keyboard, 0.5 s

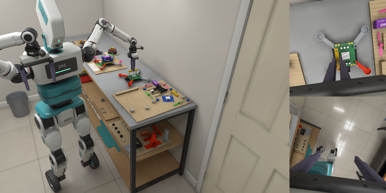R -526 617 1054, 0 100 0, -74 0 -67, 128. L -78 931 1898, 0 100 0, 49 0 -87, 12. Base. Camera 1020, 2 54 84, 100 -3 0

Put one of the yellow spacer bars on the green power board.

L> f24 x12
